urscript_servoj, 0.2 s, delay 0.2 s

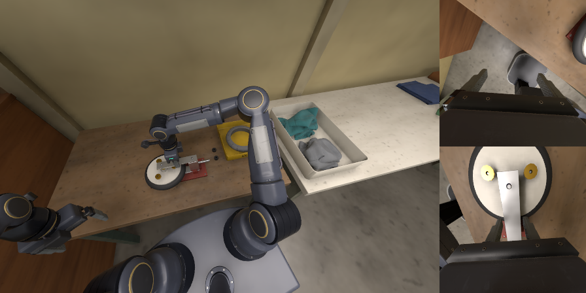R joints 2 60 54 92 -62 77 -9, 443 23 920, 0 0 -100, 99 -14 0, 44. L joints 0 -15 -17 129 -27 61 16, 252 338 991, 0 0 -100, 36 -93 0, 110. Torso joints 504. Base. Camera 40 -27 1509, 55 -23 -80, -38 -92 0
servoj([0.0294, 1.0410, 0.9404, 1.6083, -1.0824, 1.3498, -0.1588]) # right
rq_move(153) # right
servoj([-0.0014, -0.2536, -0.3044, 2.2452, -0.4679, 1.0732, 0.2774]) # left
rq_move(0) # left
set_torso([0.504])
set_base([0.000, 0.000, 0.0000])

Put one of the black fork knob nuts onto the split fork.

servoj([0.0904, 0.9454, 0.9668, 1.6005, -1.0142, 1.3966, -0.1536]) # right
servoj([-0.0019, -0.2547, -0.3029, 2.2438, -0.4675, 1.0763, 0.2781]) # left
